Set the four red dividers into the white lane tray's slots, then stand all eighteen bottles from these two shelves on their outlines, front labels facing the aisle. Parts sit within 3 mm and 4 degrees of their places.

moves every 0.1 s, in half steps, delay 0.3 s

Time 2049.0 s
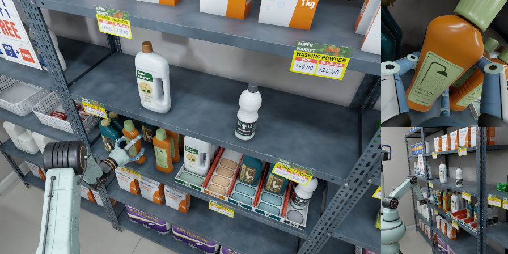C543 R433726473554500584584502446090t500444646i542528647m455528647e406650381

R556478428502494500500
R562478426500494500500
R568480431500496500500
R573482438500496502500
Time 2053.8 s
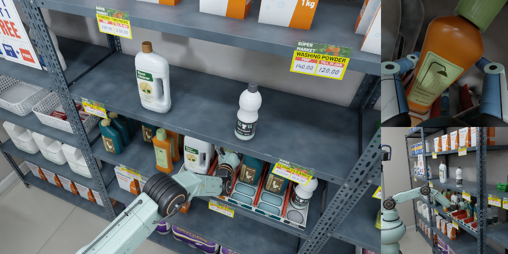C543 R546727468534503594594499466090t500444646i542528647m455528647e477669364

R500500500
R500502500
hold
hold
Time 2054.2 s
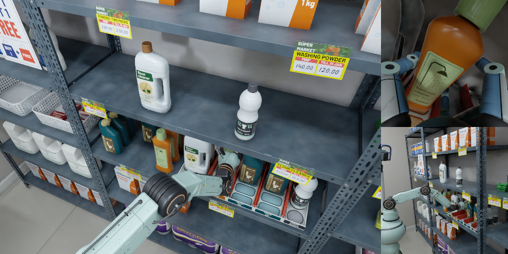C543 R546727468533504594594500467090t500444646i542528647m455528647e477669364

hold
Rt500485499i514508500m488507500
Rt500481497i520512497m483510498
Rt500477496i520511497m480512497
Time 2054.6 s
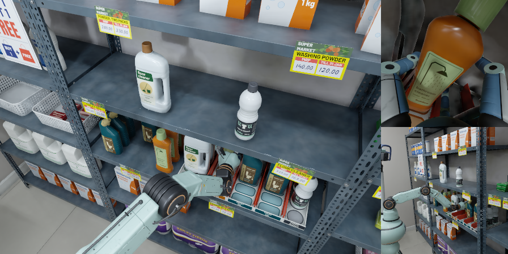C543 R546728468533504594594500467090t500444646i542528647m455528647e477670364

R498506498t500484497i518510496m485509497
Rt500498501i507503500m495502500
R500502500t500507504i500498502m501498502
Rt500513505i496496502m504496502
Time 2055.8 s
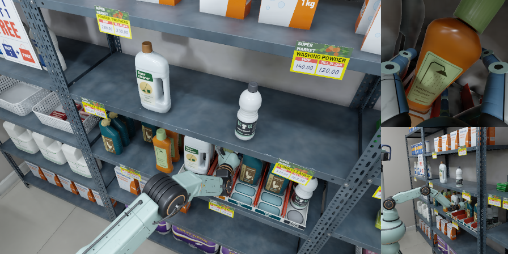C543 R546728468533504594594500467124t500432647i561536647m438536647e477670364

hold
hold
hold
hold
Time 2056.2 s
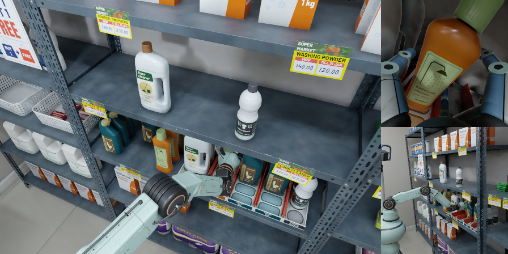C543 R546728468533504594594500467125t500431647i561536647m439536647e477670364

hold
hold
hold
R496496481
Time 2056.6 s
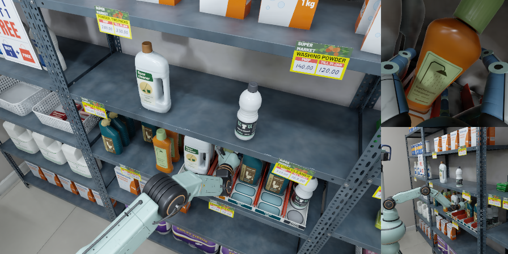C543 R546728468533504594594500467125t500431647i561536647m439536647e477670364

R490494463
R485494452
R483498450
R480504447
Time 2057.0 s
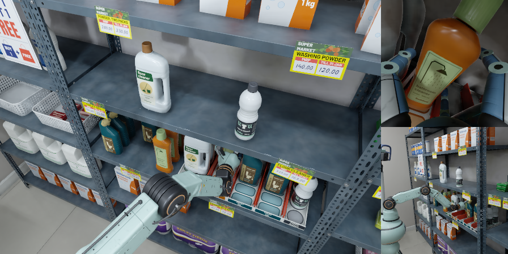C543 R546728467533504594594500467125t500431647i561536647m439536647e477668363

R476508445500500500500
R472508443
R466510444498500500500
R455510453
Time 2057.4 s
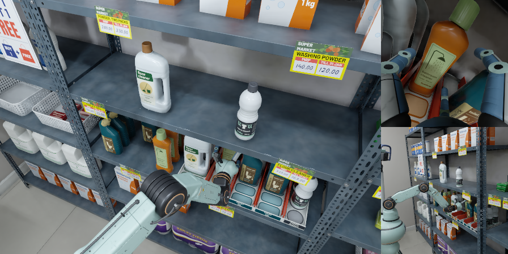C543 R542727455533504594594500467125t500431647i561536647m439536647e477660359

R445506466496500502500
R430504478496502502500
R415502489498502502500t500497499
R406500494498502502500t500499500
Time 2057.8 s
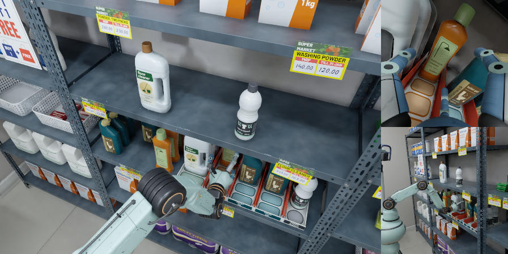C543 R534729443534505594594500466125t500431647i561536647m439536647e476653356

R406498498498502500500
R411500500498502500500
R417500501498502502500
R411502502498504502500
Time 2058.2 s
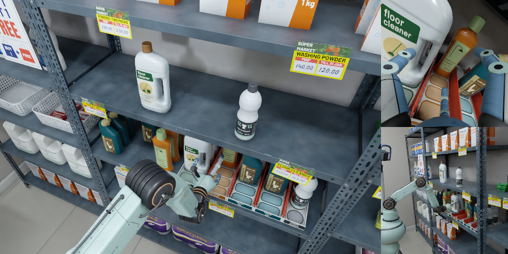C543 R516730440535508593594500465125t500431646i561536647m439536647e469646358

R401506505
R397506507498502500500
R396506509496504502500
R396508513496504502500
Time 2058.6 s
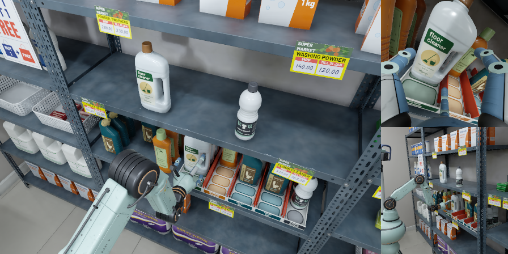C543 R497730440537509592593500463125t500431647i561536647m439536647e458641363

R396508517498504502500
R395508521498506502500
R395508521
R393508520498504502500
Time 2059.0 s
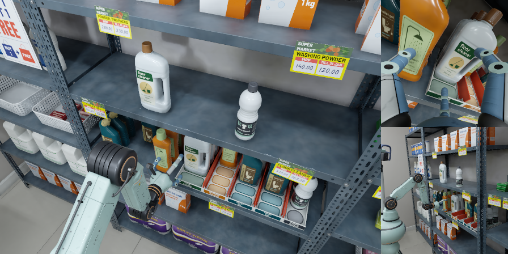C543 R476731442539512591592500460125t500431647i561536647m439536647e442639370

R393508520496506502500
R393508520
R395508521498504500500
R397508521498506502500
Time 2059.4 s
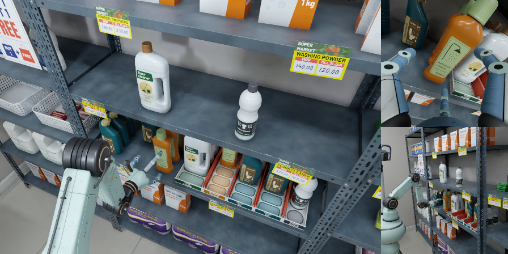C543 R450733446543514589590501457125t500431647i561536647m439536647e424640375

R395508521498506502500
R393508522498504502500
R397506525498504502500
R404506530496504502500
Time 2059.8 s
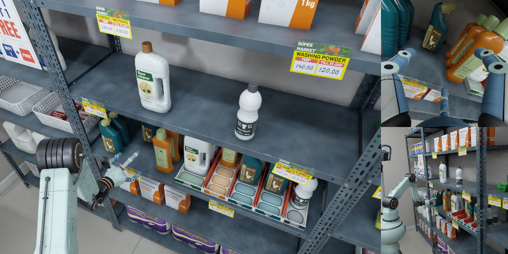C543 R427735451546516587588501453125t500431647i561536647m439536647e404642376

R416506535494504503500
R444504536491502505500
R472502531489500507500
R490500517493500505500
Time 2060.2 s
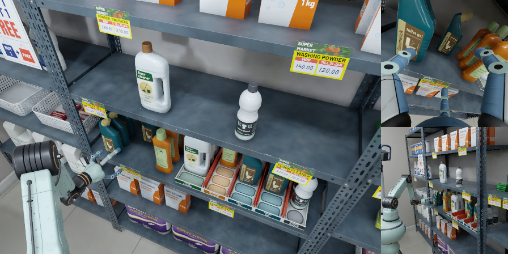C543 R404737457549518585586500450125t500431647i561536647m439536647e388645375

R497498506
hold
hold
hold
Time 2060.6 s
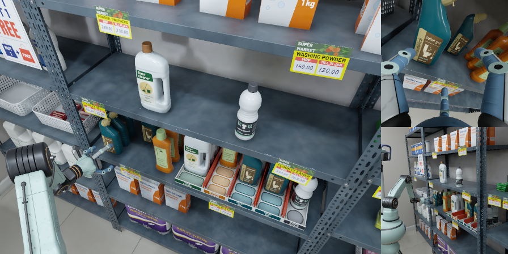C543 R396738463550525583586501448125t500431647i561536647m439536647e385646375

hold
R502500500
R504502500
hold
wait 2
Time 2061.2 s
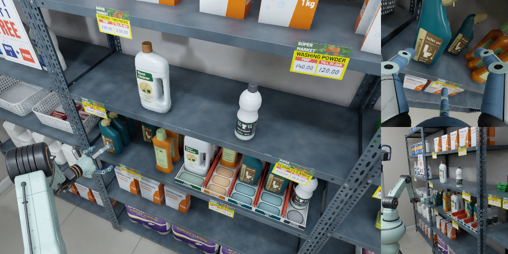C543 R396738463550525583586501448125t500431647i561536647m439536647e385646375

Rt500491499i487492501m514492501
Rt500483494i480488502m520488502
Rt500477491i480488502m520488502
Rt500481491i481489500m518490501
Rt500488494i483490499m516490500
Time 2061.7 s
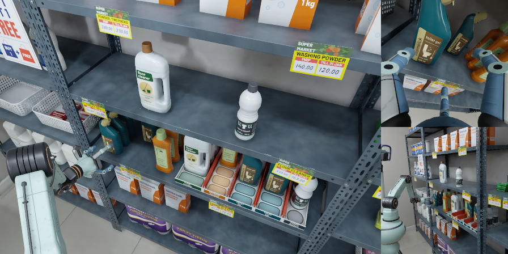C543 R397738463550525583586501448119t500426646i555532648m445532647e385646375

Rt500492496i484490499m516491499
Rt500494497i485491498m515491498
Rt500495498i488493498m513493498
Rt500495498
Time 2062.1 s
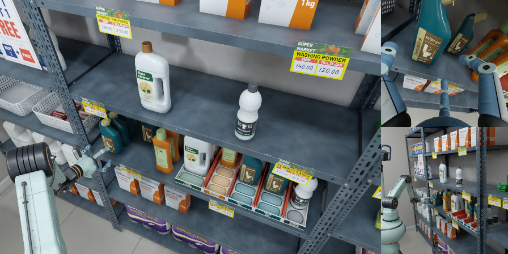C543 R397738463550525583586501448099t500404637i532519648m467519649e385646375

Rt500495498
Rt500494497i498499500
Rt500493495
Rt500492493
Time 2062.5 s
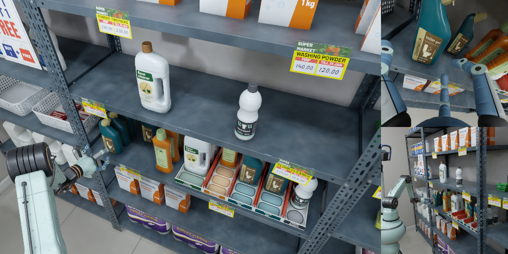C543 R397738463550525583586501448082t500397634i519511647m481511647e385646375

Rt500492493
hold
R498500500t500498498
Rt500501501
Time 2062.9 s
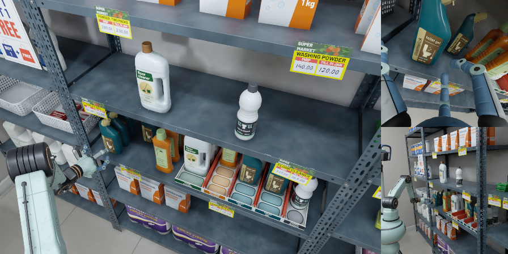C543 R397738463550525583586501448087t500388627i518510647m482511647e385646375

hold
hold
R508498517
R516498534498500500500
R523498547
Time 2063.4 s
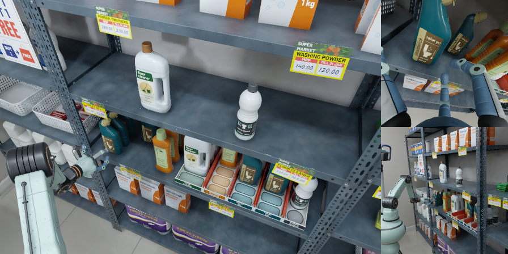C543 R396738463550525583586501449089t500385625i518510647m482511647e385646375

R525498551t500500499
R525498549
R525498545t500499499
R524500541500498502500
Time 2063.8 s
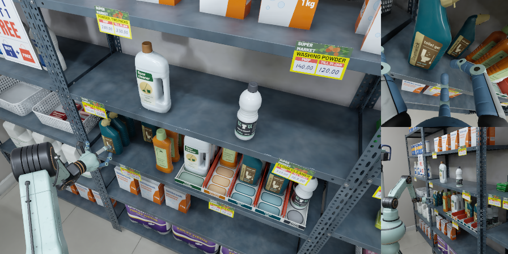C543 R400737470550526583586500448088t500385625i518510647m482511647e388648377

R522500539
R518500534
R515500526
R509500513
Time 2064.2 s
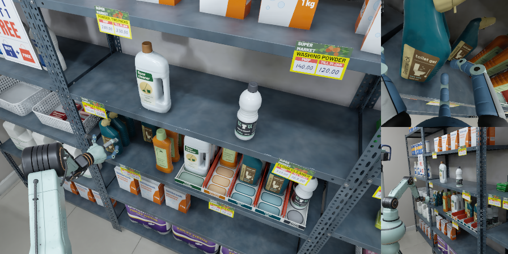C543 R405737480550526583586500448089t500385625i518510647m482511647e392651380

hold
R500500500
hold
Rt500519516
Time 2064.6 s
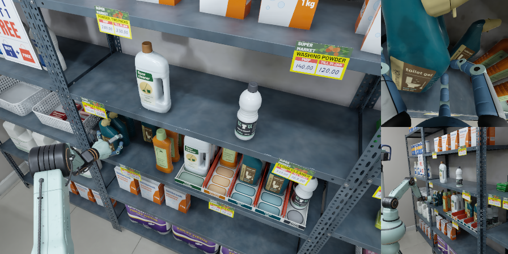C543 R409737486549526583586501449089t500385624i518510647m482511647e394654382

Rt500531521
Rt500526517
Rt500526512
Rt500528509m500495500
Rt500531508i499494498m500490498
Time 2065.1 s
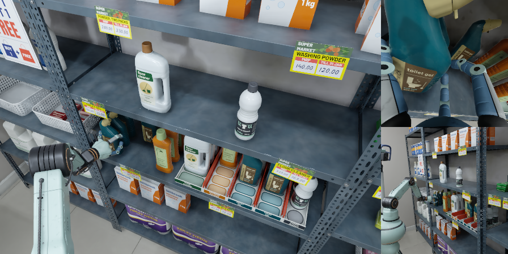C543 R408737486549526583586501449080t500398636i518510647m482511647e394654382

Rt500532507i499489498m500483497
Rt500534505i498481495m503480494
Rt500537505i495479494m507478493
Ri491477492m509477492
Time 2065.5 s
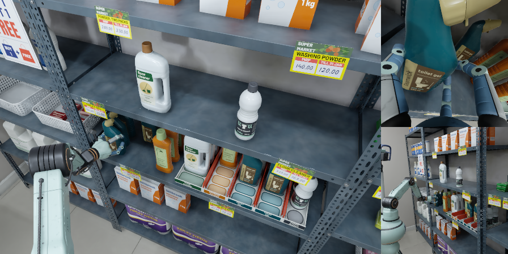C543 R408737486549526583586501449075t500416644i519518648m482519648e394654381

hold
hold
R502498500
R502494500
